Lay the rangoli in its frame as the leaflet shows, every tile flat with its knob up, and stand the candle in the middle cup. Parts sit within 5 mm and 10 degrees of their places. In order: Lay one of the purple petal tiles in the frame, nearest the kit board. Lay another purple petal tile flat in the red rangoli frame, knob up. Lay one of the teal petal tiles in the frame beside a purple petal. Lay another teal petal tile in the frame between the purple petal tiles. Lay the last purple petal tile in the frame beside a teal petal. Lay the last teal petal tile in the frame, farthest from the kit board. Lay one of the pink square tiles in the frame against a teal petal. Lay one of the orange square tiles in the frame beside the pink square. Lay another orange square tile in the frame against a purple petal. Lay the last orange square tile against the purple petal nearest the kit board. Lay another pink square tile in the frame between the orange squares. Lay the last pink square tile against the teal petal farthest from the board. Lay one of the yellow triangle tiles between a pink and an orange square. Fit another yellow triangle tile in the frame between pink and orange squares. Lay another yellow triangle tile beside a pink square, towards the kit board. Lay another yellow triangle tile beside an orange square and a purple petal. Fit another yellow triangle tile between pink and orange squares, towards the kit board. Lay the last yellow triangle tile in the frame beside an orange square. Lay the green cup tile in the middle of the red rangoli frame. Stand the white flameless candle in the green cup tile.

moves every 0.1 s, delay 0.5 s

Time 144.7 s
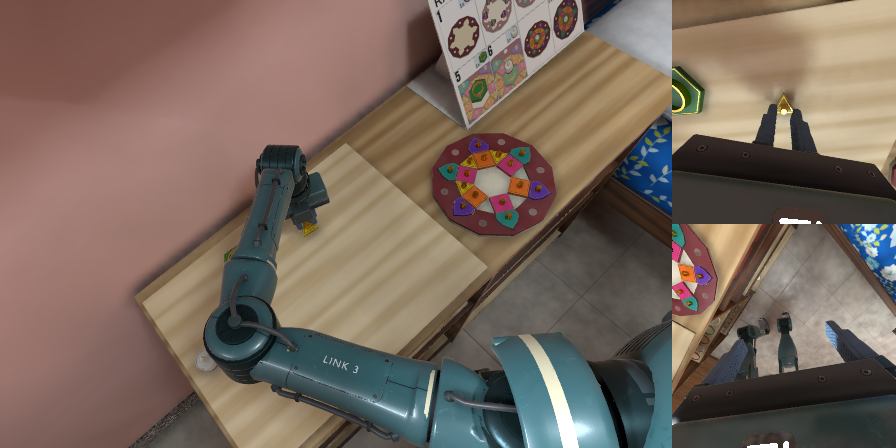C563 R634655339500600500600500506110e703610312 L464704351500600500594500534020e460631278

L500500500500500500488
hold
hold
hold
L500499500
L500494500500500500497
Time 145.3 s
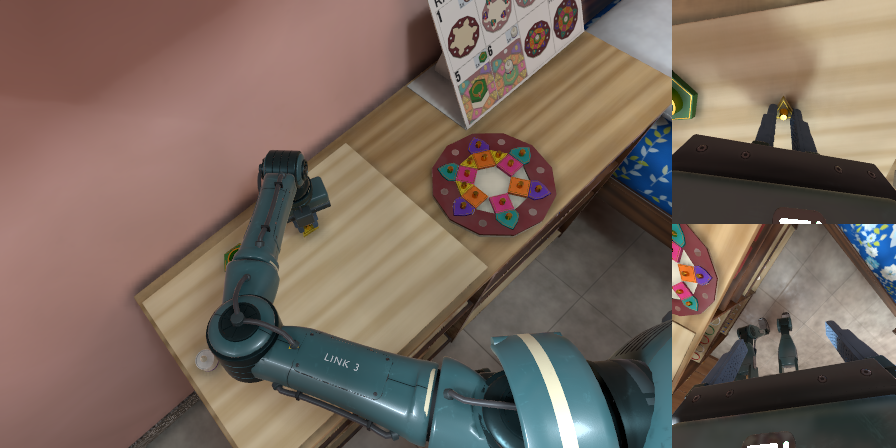C563 R634655339500600500600499506110e703610312 L464706351500600500594500534020e460631278

L501487500500500500497
L508477501500500500497
L518470503500500500497
L533473504500499500497
L545479506500498500497
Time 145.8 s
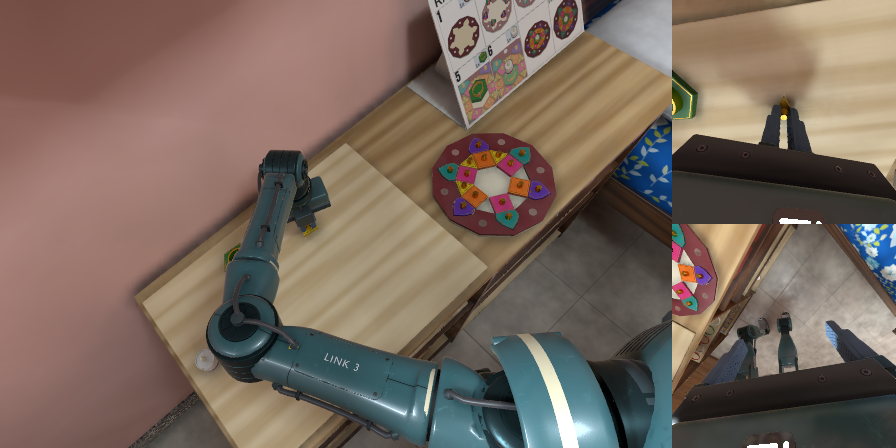C563 R634655339500600500600499506110e703610312 L464704351500600500594500534011e460631278

L551488507500498499497e505496517
L552495507499498499497
L554499507499499500497
L553500507500499500497
L553500507500498499497
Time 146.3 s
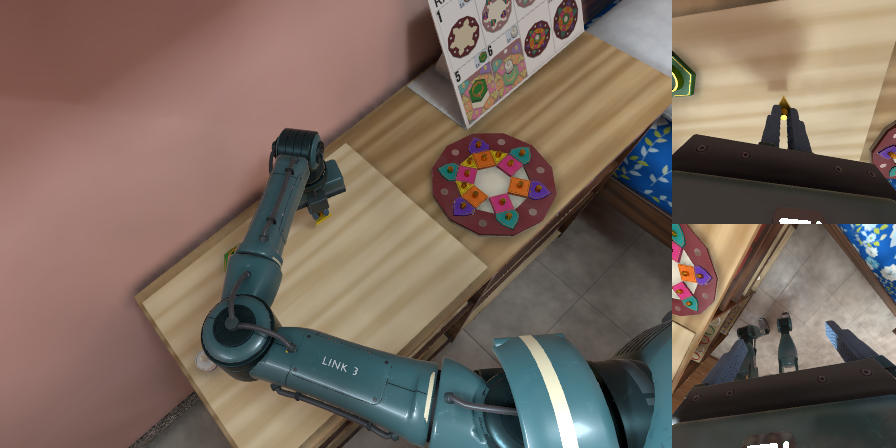C563 R634655338501600500600499506110e703610312 L478692352499600500594500535011e460629279

L554500507500498499497
L553500507500498500497e518501530
L553500507500498500497e522498533
L553500507500499500497
L553500507500499500497
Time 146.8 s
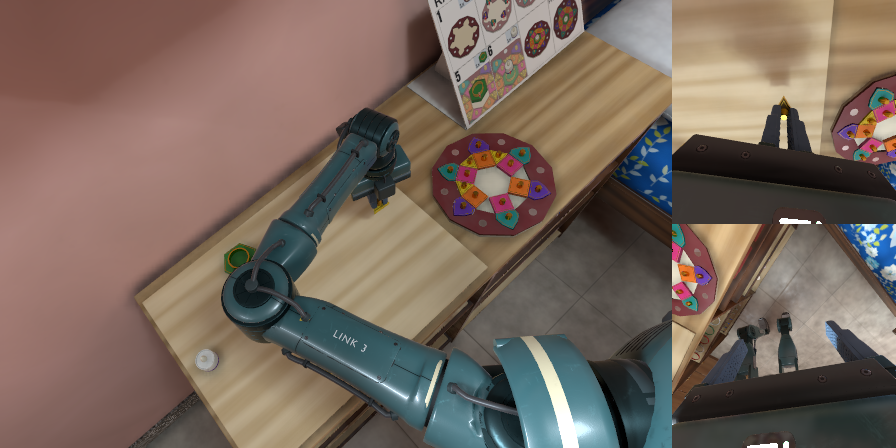C563 R634655338501600500600499506110e703610312 L507690355500600500592500539011e466629291

L553500508500498499497
L553501508500498499497
L552503507500498500497
L552507507500498500497
L546513506500499500497e536505521
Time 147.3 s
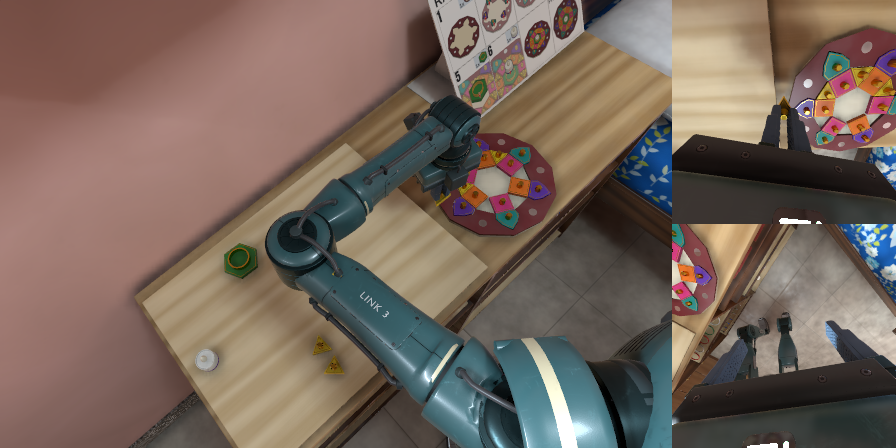C563 R634655339501600500600499506110e703611312 L537690357499600500591501541011e479630309

L537519505500499500497
L523520503500499499497
L510517501501499499497
L502510500501499500497
L501505500500500500497
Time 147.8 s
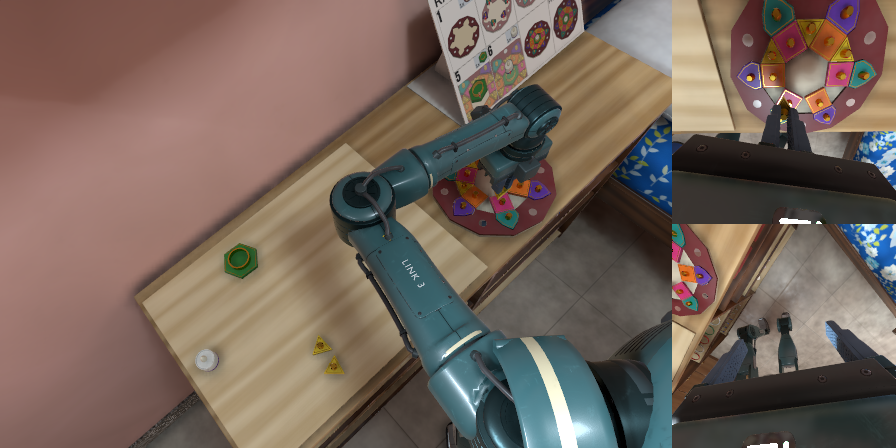C563 R634655339501600500600499506110e703610312 L567695360499600500589501545011e500633322

L500502500500500500497
hold
L499500500500500500497
L500500500500500500497
L500500500500500500497
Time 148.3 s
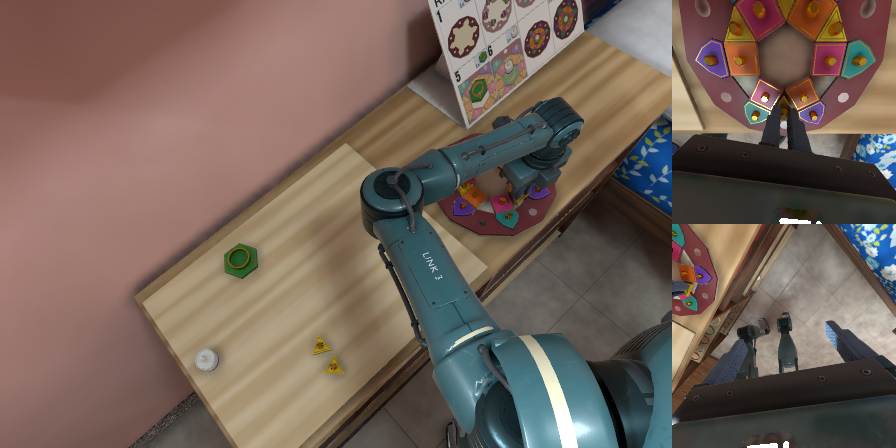C563 R634655338500600500600499506110e703610312 L572701360500600500589500546011e506637324

L500501501500500500497
L500503501500500500497
L500505501500500500497
L499507500500500500497
L499508500500500500497
L500507500500500500497
L501505501500500500497
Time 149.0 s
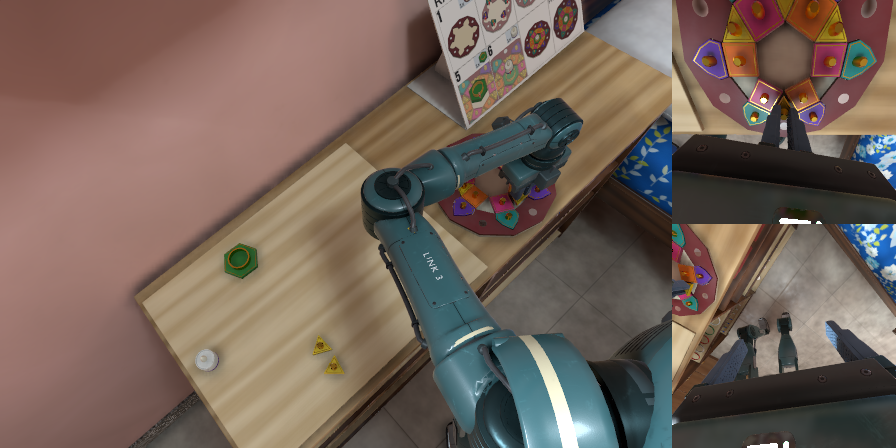C563 R634655338500600500600500506110e703610312 L572702360500600500589500546011e506638324

L500504500500500500497
L500502500500500500497
L500501500500500500497
L500500500
L500500500500500500497
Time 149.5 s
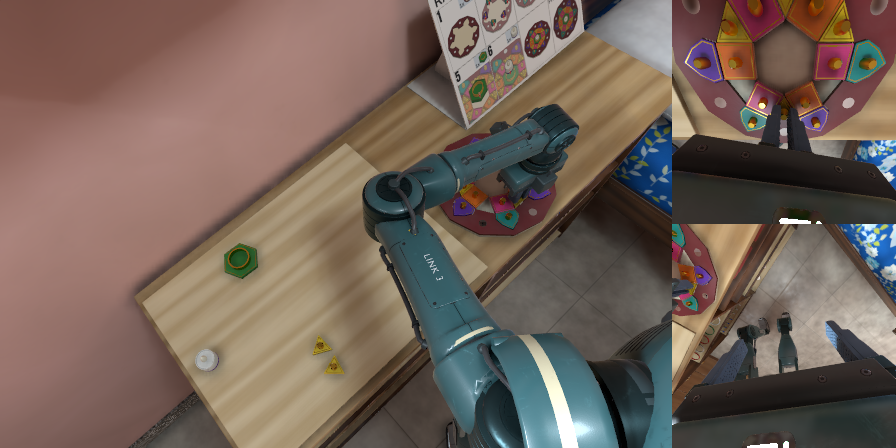C563 R634655339500600500600500506110e703610312 L572706361500600500589500546011e507640324

L500500500500500500509
hold
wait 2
L500499500
L500494500
L499487500
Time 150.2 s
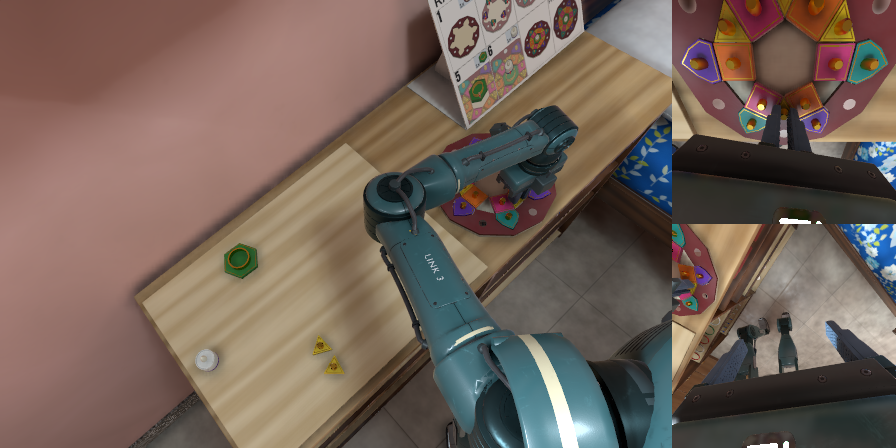C563 R634655338500600500600499506110e703610312 L572706361500600500589500546017e507640324

L495478499
L487470497
L473474493500499500500e473483489
L459482489
L452491485500498500500
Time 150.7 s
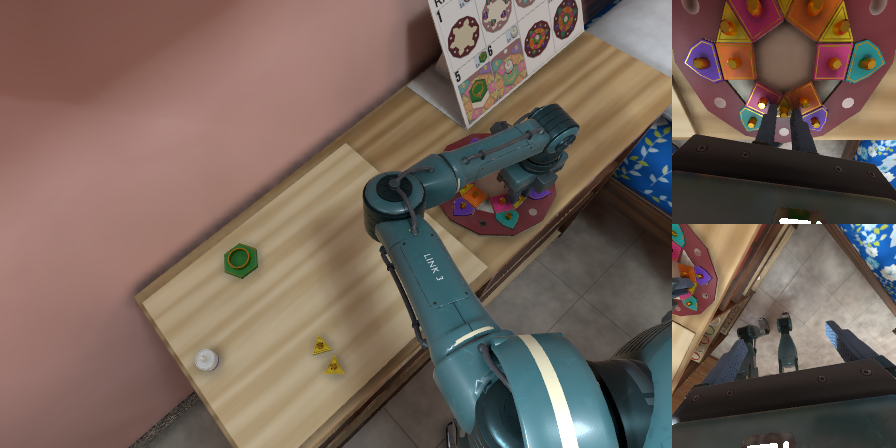C563 R634655339500600500600500506110e703610312 L572703361500600500589500546020e506639324

L451497483
L452500481499499500500
L453500480499499500500
L453500478500498500500e466493462
L455500476
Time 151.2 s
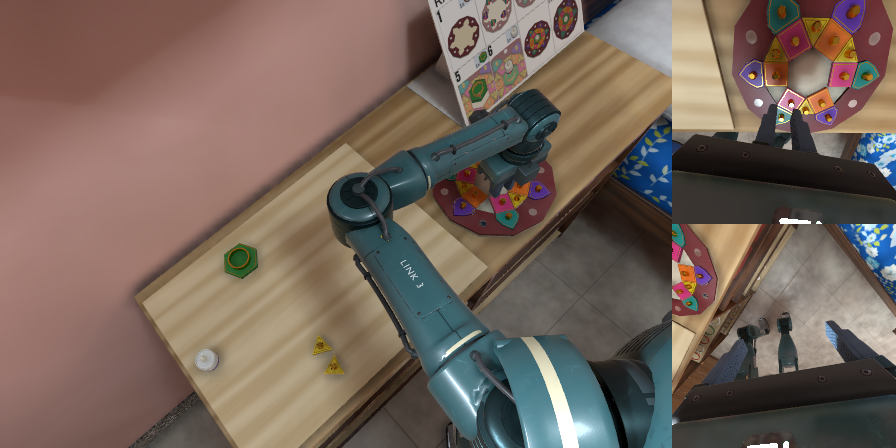C563 R634655339500600500600500506110e703610312 L554692357500600501588500548020e490632317

L456500474500499500500
L457500472499498500500
L458500470499498501500
L459500468500498501500
L461501466
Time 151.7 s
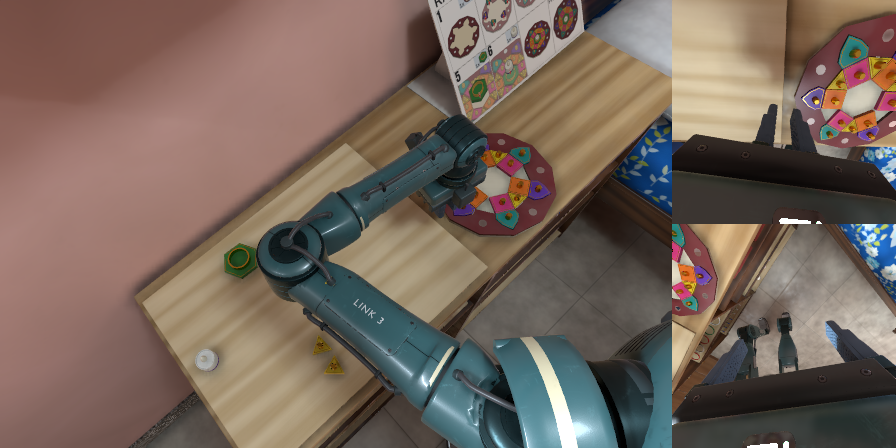C563 R634655338500600500600500506110e703611312 L528692346500600501587499550020e470630297

L462501464500499500500
L464500463499498500500
L465500462
L467500460500499500500
L469500458500498500500
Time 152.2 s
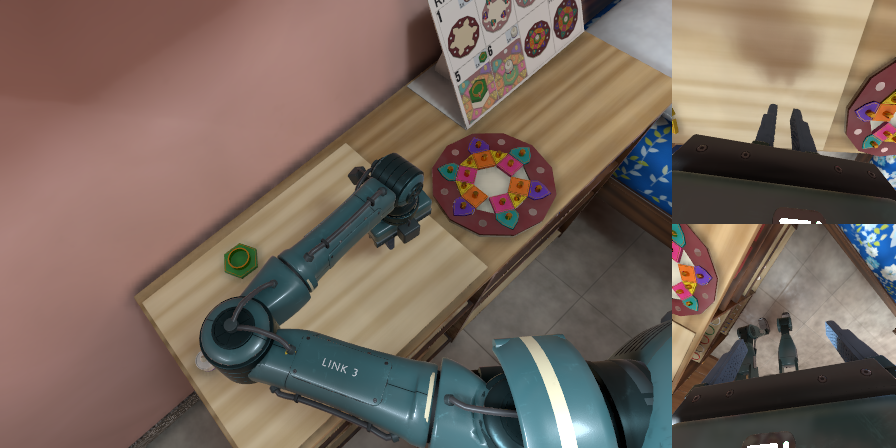C563 R634655338500600500600500506110e703611312 L502692328500600501585500553020e458628271

L471500457
L473501457500499501500
L477504460499498501500e517494456
L481508466
L487511477500499500500
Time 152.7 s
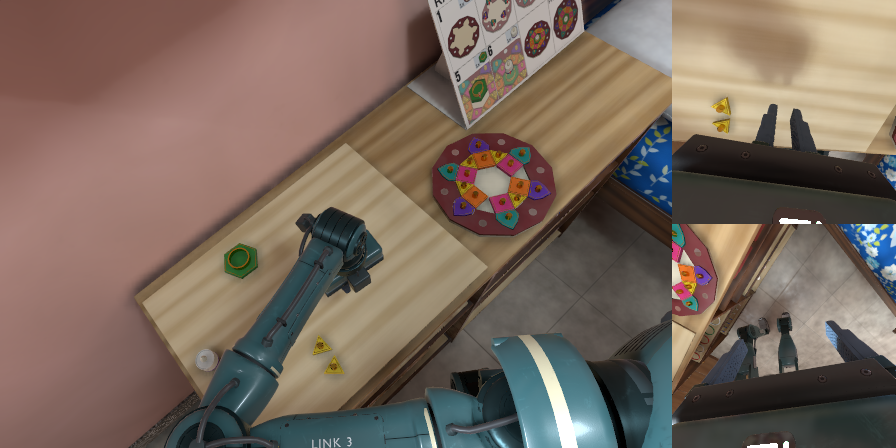C563 R634655338500600500600500506110e703611312 L483692307501600500583499555020e457623240

L493511488500499500500
L498508496
L499505499
hold
hold
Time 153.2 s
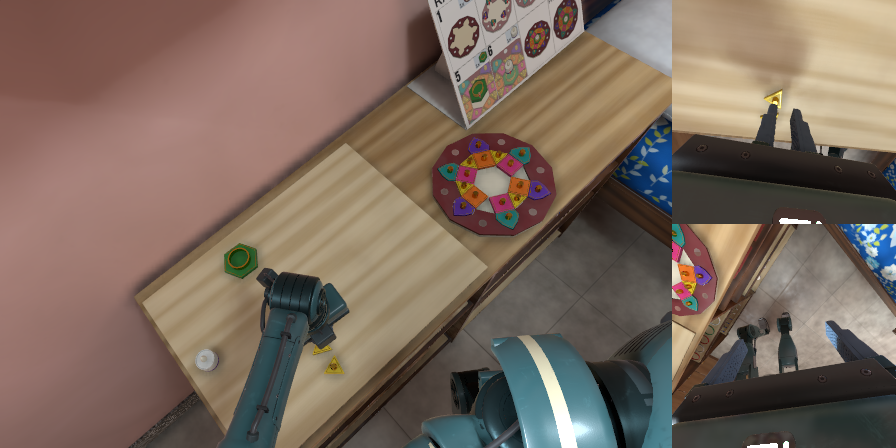C563 R634655338500600500600500506110e703611312 L472695290500600500582500557020e464619218

hold
L500505501
L499511501
L499515500
L499517500
L500515500
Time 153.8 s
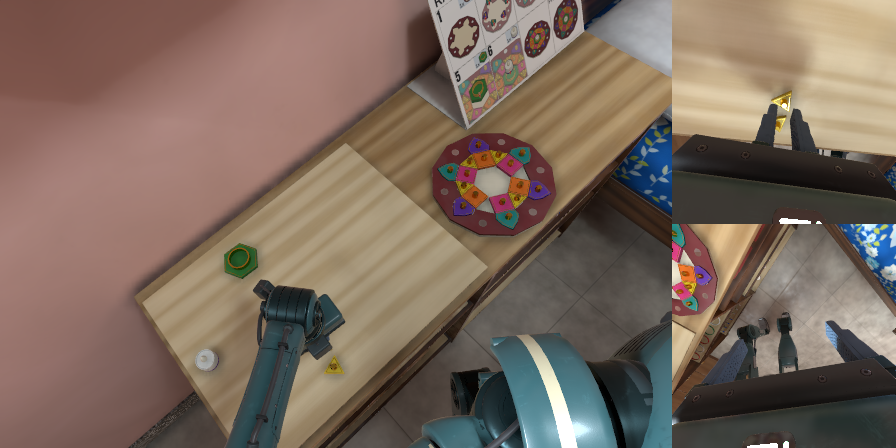C563 R634655339500600500600499506110e703611312 L471697289500600500582500557020e464618218

L500510500
L500505500
hold
hold
L500500500500500500488
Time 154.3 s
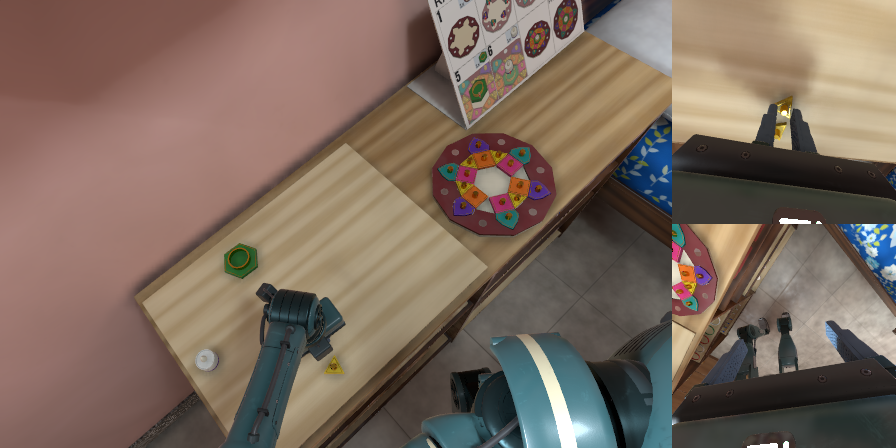C563 R634655338500600500600499506110e703611312 L471704289500600500582500557020e463618221

hold
hold
hold
L500499500
L500493500500500500497
